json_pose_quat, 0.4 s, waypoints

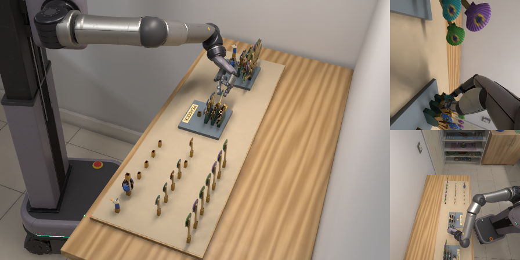R 578 -122 90, -23 -63 -74, 93 -37 3, 1, tips 12 30 105, 13 49 107, 6 38 53, -8 33 50. Base. Camera 447 -1345 1015, 3 74 -67, 100 1 6
{"arm": {"position": [0.578, -0.122, 0.090], "rotation": [0.211, 0.777, 0.518, -0.290], "gripper": 0.001, "thumb": [0.012, 0.030, 0.105], "index": [0.013, 0.049, 0.107], "middle": [0.006, 0.038, 0.053], "ring": [-0.008, 0.033, 0.050]}, "base": [0.000, 0.000, 0.000]}

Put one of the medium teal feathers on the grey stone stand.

{"arm": {"position": [0.582, -0.113, 0.098], "gripper": 0.012, "thumb": [0.012, 0.022, 0.104], "index": [0.012, 0.056, 0.105], "middle": [0.006, 0.037, 0.056], "ring": [-0.008, 0.034, 0.053]}, "base": [0.001, 0.000, 0.001]}
